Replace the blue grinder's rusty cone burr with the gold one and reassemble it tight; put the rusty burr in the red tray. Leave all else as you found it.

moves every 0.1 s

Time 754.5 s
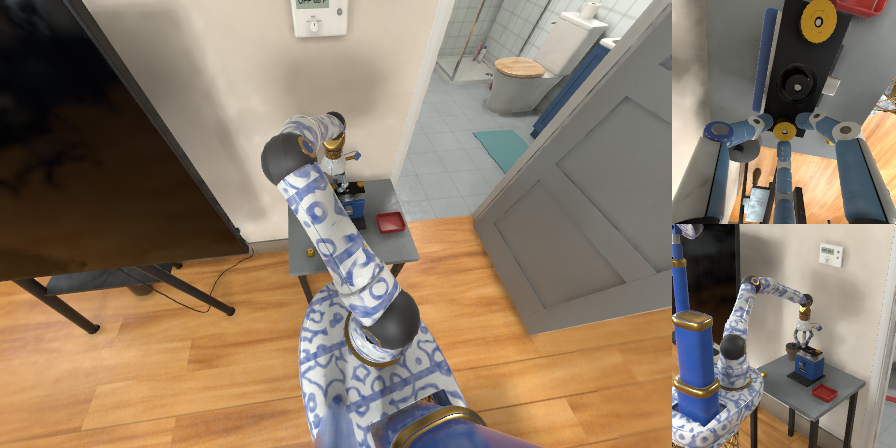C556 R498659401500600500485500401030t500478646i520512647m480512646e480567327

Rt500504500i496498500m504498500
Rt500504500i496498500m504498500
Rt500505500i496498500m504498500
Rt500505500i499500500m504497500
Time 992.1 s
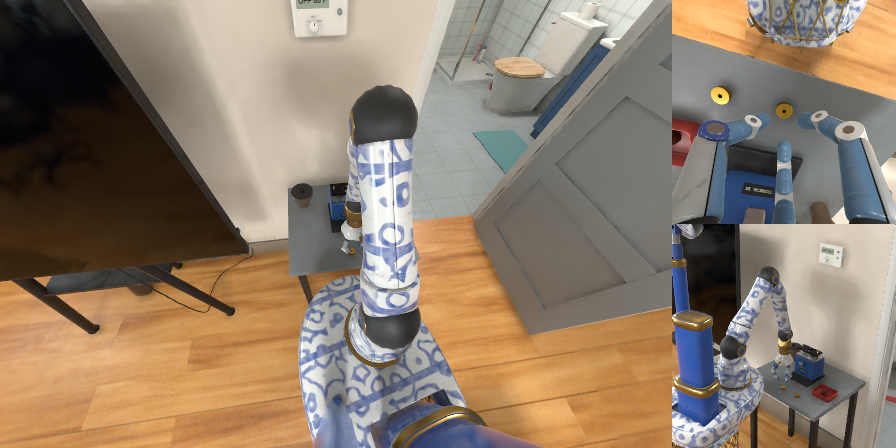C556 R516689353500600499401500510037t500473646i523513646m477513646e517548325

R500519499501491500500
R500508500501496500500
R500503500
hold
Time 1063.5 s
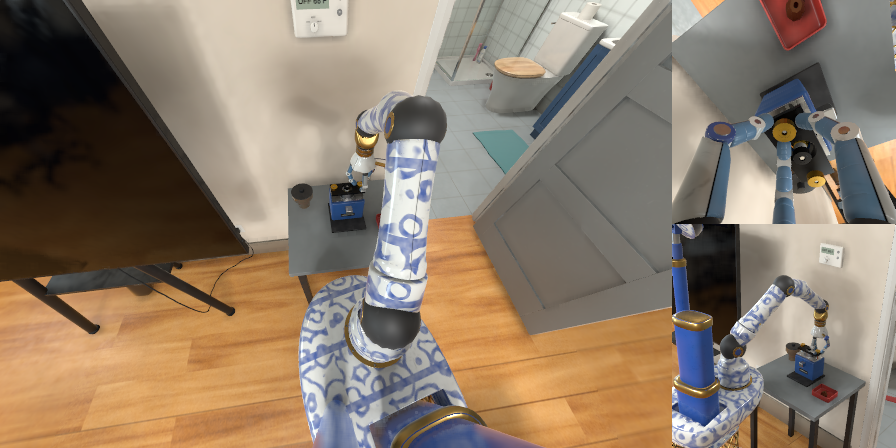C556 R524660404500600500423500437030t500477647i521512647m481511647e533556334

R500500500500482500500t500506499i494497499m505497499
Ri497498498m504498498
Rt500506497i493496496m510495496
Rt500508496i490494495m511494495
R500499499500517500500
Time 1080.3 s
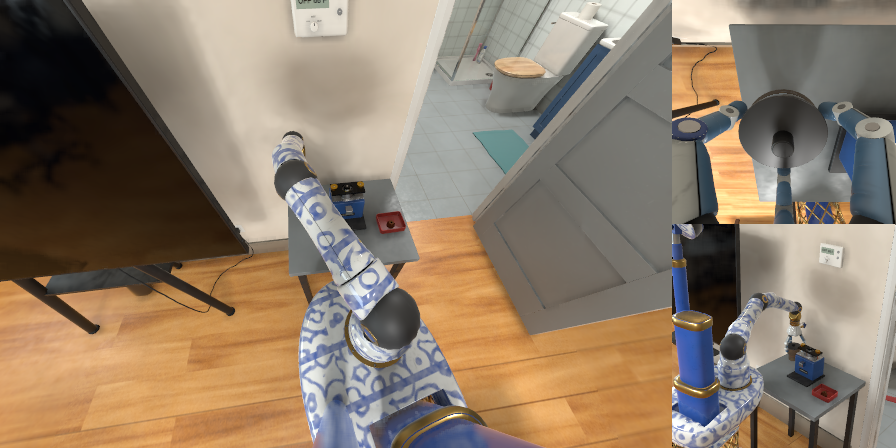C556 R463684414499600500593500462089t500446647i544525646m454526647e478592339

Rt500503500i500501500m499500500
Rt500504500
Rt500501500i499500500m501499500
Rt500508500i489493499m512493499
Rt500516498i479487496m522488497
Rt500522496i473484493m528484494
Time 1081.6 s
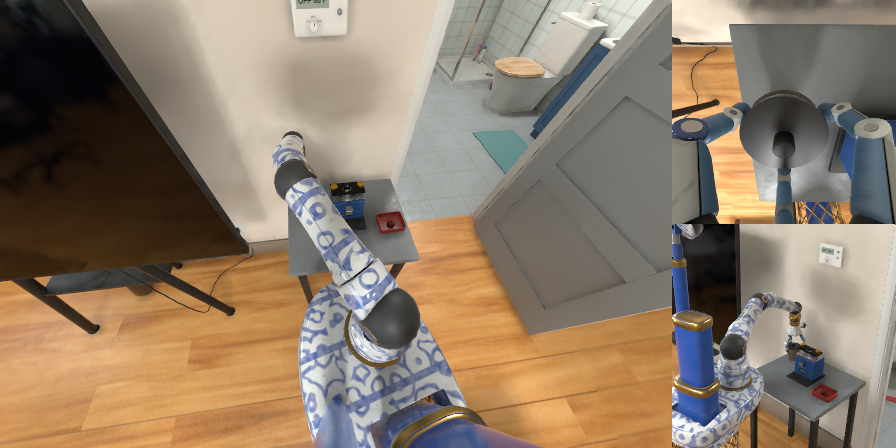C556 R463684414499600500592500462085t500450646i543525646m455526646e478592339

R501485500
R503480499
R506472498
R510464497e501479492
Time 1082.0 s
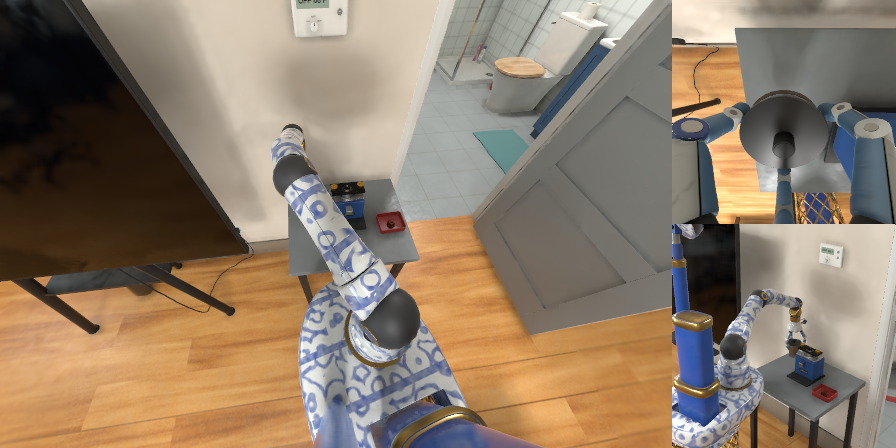C556 R464676414499600500593501462085t500450646i543525646m455526646e479587338

R515456496
R519451496
R522448495
R522448495
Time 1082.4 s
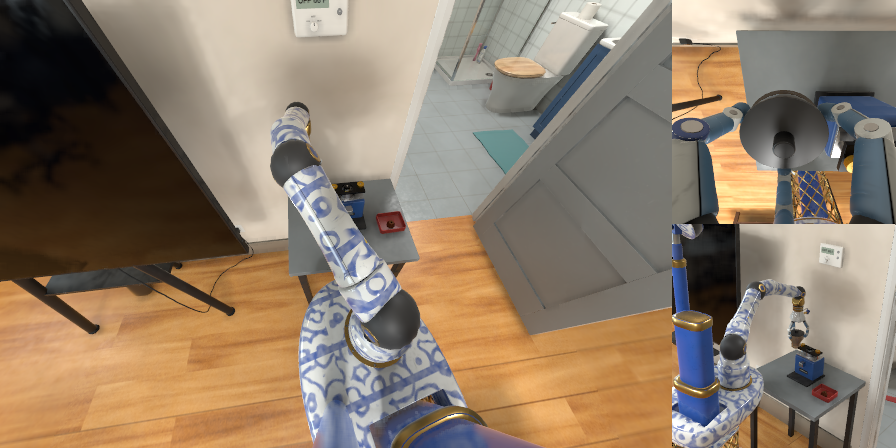C556 R470659412499600500593501462085t500450646i543525646m455526646e482574333

R523449494
R527451494
R534461492
R544477489
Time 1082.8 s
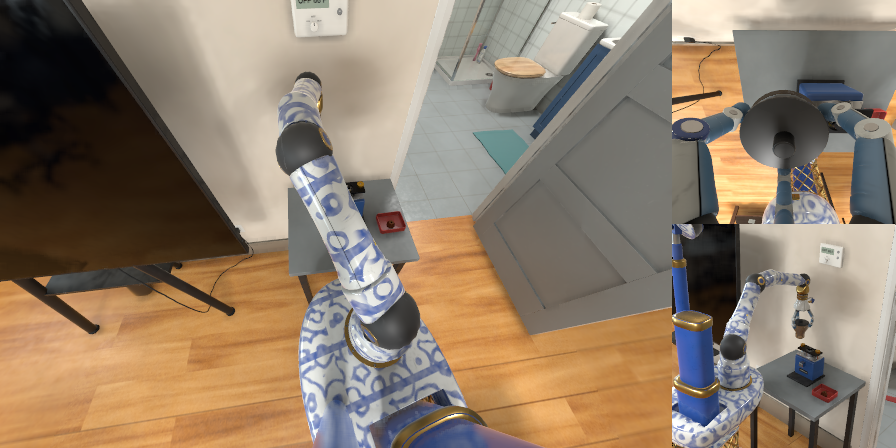C556 R483636409499600500593501462085t500450646i543525646m455526646e488563328

R551490487
R552496487
R546500489
R537504491
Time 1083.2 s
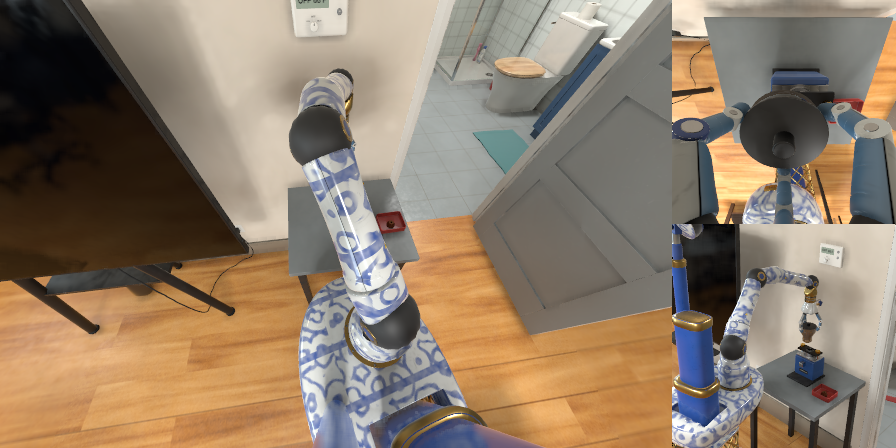C556 R503634404499600500593501462085t500450646i543525646m455526646e495555325

R526507493
R514509496
R505507499
R501504500
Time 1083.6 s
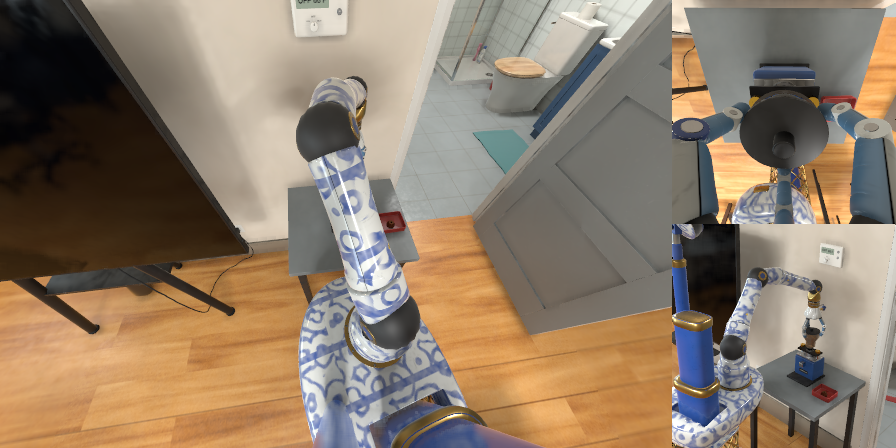C556 R511638403499600500593501462085t500450646i543525646m455526646e497554325

hold
hold
hold
Ri475484494m528486494
hold
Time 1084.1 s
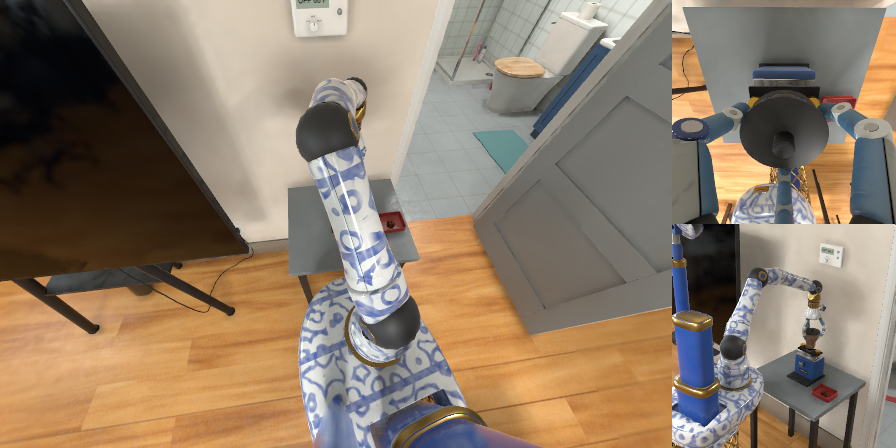C556 R511638403500600500593500462085t500450646i543525646m456526646e497554325

hold
R500502499
R501506499499500500500
R500507500
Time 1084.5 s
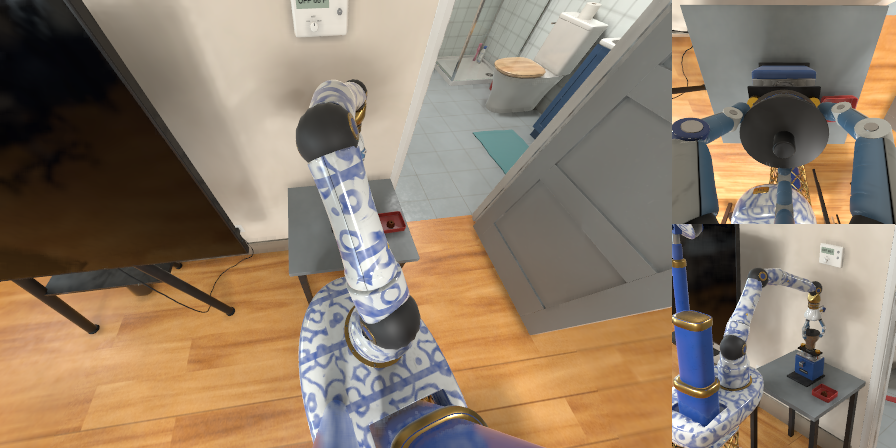C556 R511640402500600499592500462085t500450646i543525646m456526646e497554326

R500506500
R500506499
R500506499
R500506500
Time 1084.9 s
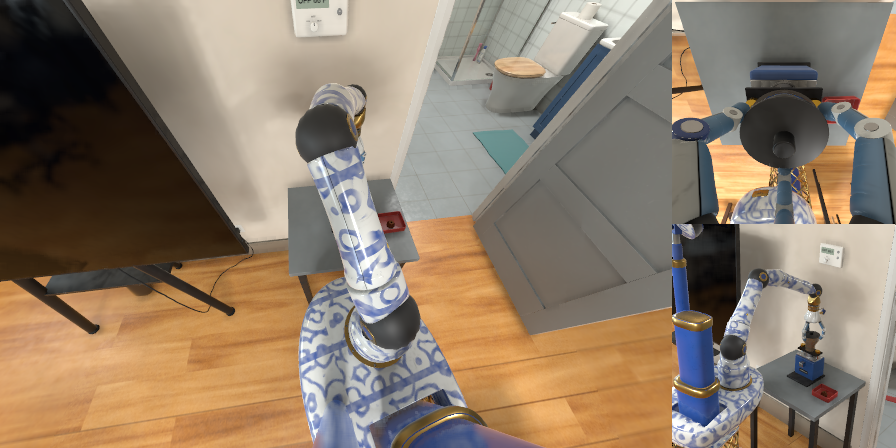C556 R511642402500600499592500462085t500450646i543525646m456526646e497555326

R500505500
hold
R500500500
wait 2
R500500500t500510499i486492498m514492498
Rt500501500i500500501m500500501
Rt500499500i501500500m499500500
Rt500498500i501500500m499501500
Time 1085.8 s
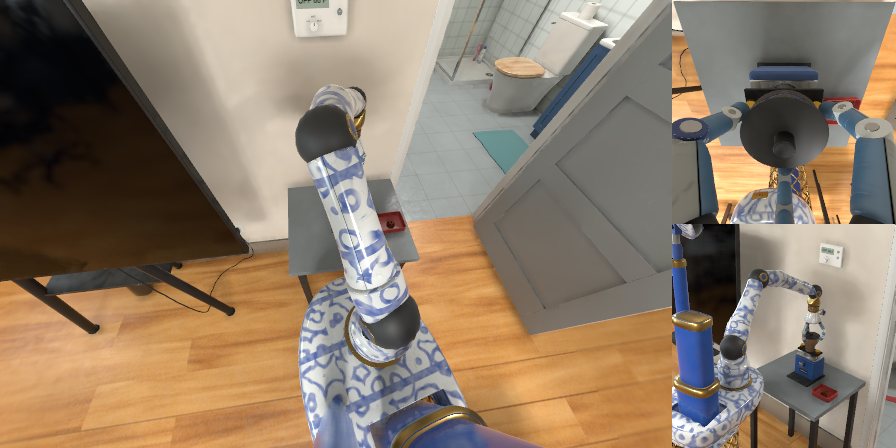C556 R511644402500600499593500462090t500447646i545526647m454528647e497556327

Rt500498500i501501500m499501500
Rt500498500i502501500m498501500
Rt500492500i508505500m493504500
Rt500489500i510506500m491505500
Rt500491500i508505500m493503500
hold
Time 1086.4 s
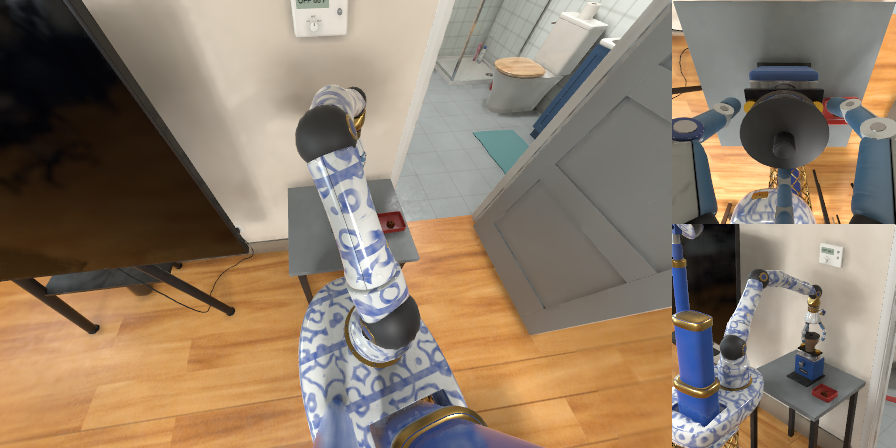C556 R511644402500600499593500462110t500437646i554531647m446532647e497556327

Rt500499500
hold
hold
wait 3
R500493500
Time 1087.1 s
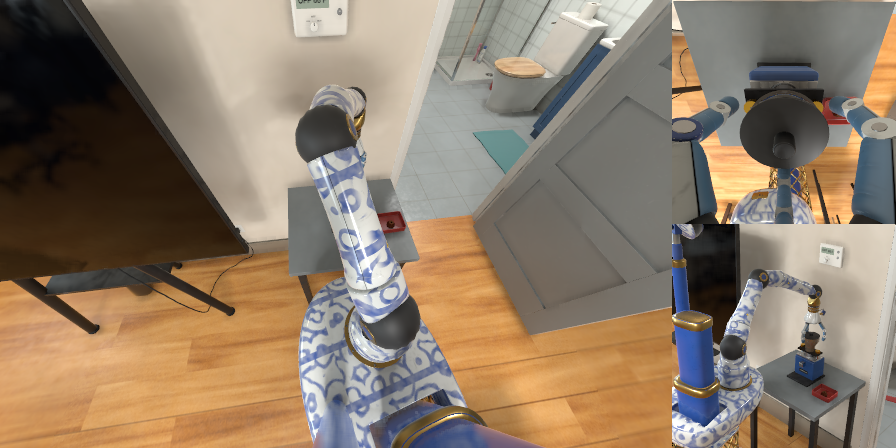C556 R511644402500600499593500462111t500436647i555532647m445532647e497556327

R500487500
R500483500e499496496
R500482500e499496497
R500481500e501496497
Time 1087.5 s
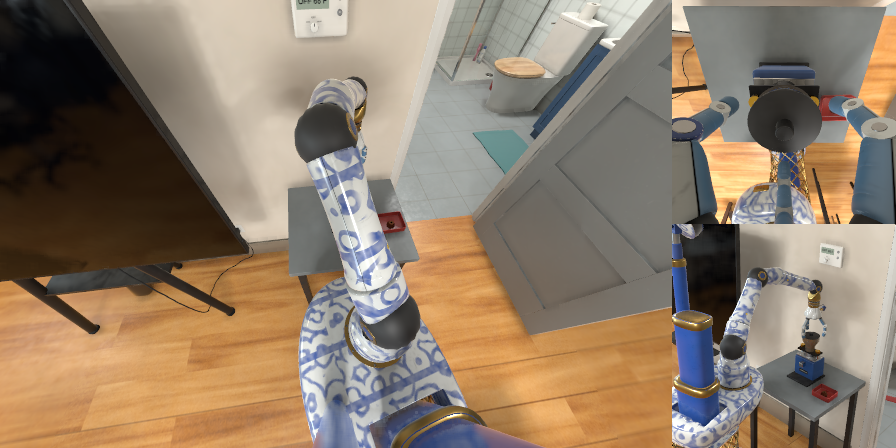C556 R511637402500600499593500462111t500436647i555532647m445532647e497554325

R502480498
R508478490
R515477480
R523479468
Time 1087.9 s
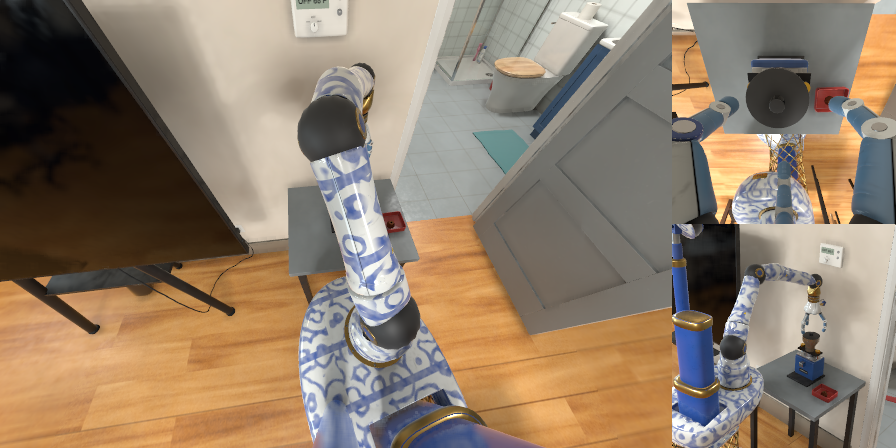C556 R514629398500600499592500462111t500436647i555532647m445532647e499549320

R529483460
R533485455
R534486454
R532489456
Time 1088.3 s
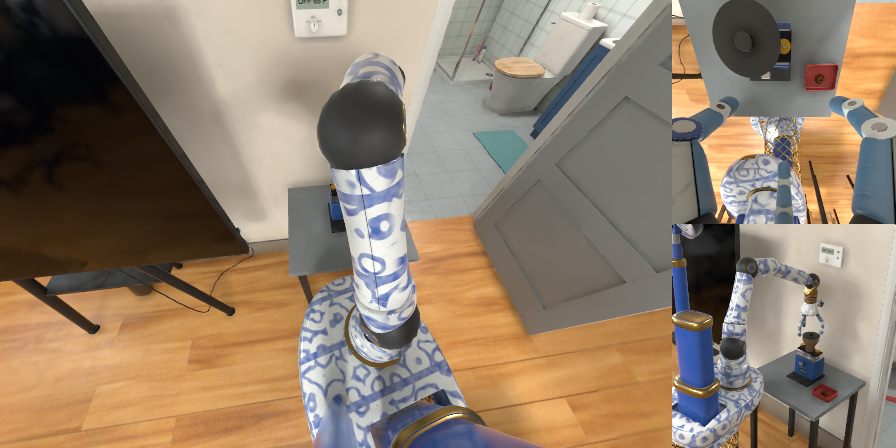C556 R529621379499600500593501462111t500436647i555532647m445532647e508538305

R528493461
R519501473
R511508486
R504507495
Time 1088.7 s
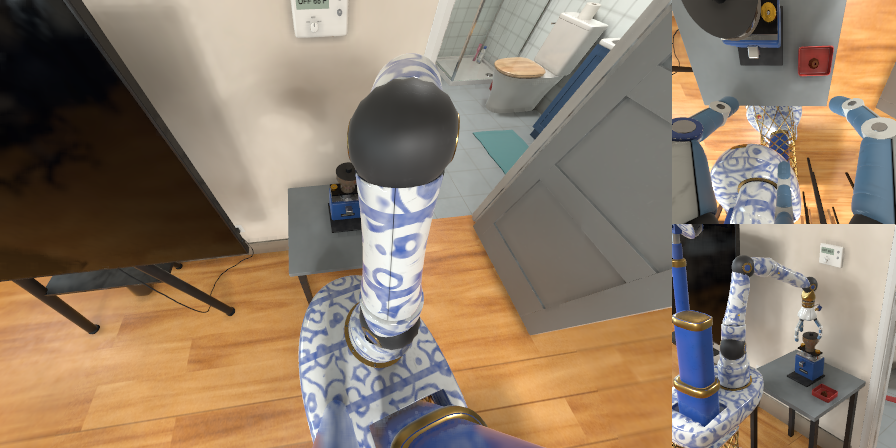C556 R536622369500600500592500462111t500436647i555532647m445532647e515533295

R502503498
hold
hold
hold
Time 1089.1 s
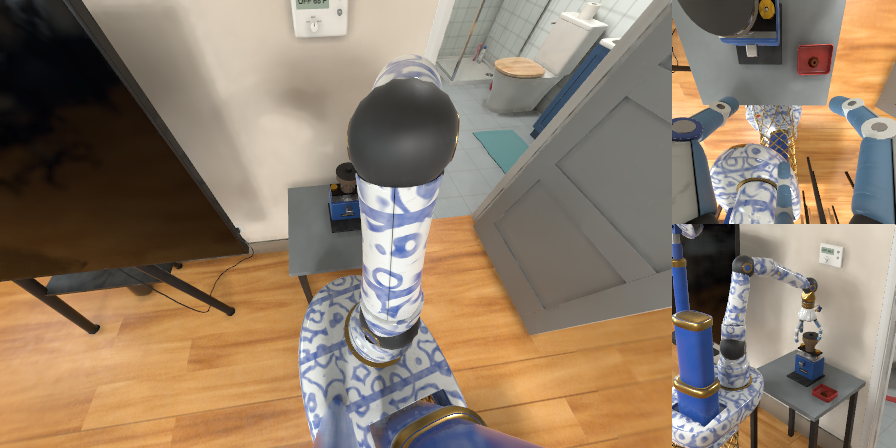C556 R536623368500600499592500462111t500436647i555532647m445532647e515533295

hold
hold
hold
hold
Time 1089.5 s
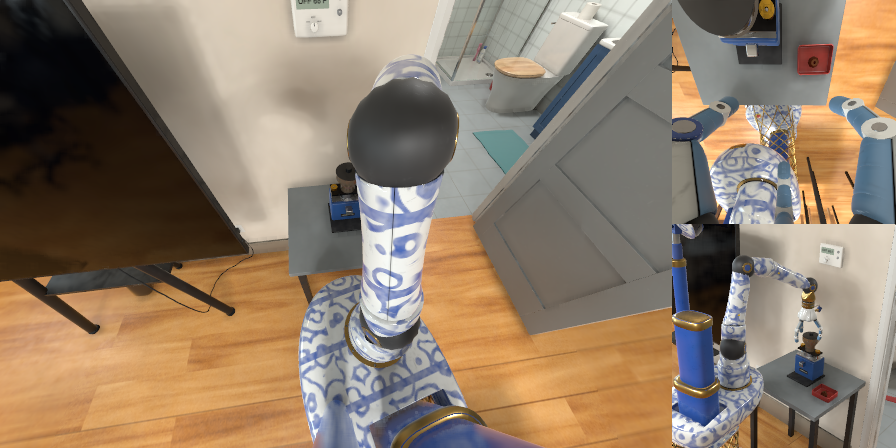C556 R536622369500600499592500462111t500436647i555532647m445532647e515533295

done
